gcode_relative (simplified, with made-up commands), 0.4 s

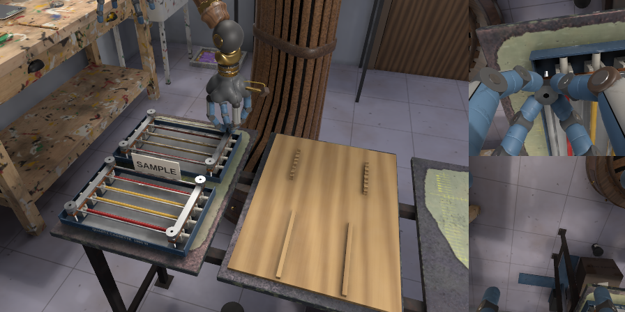R 462 -353 236, 0 0 -100, 0 100 0, 195, tips 0 -110 179, 109 0 179, 0 109 179, -109 0 179. L 481 303 67, 0 0 -100, 32 95 0, 20, tips 0 19 178, 20 0 178, 0 -20 179, -19 0 179. Camera 1049 1027 730, -48 -59 -65, -77 63 -1

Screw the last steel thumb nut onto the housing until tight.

T2 G91 G1 X0.4 Y-0.4 Z-0.4 A0.0 B0.1 C-10.3 S4.5
T2 M100 (index) -1.1 0.0 -1.0
T2 M100 (middle) 0.1 0.8 -1.2
T2 M100 (ring) 1.2 0.5 -1.1
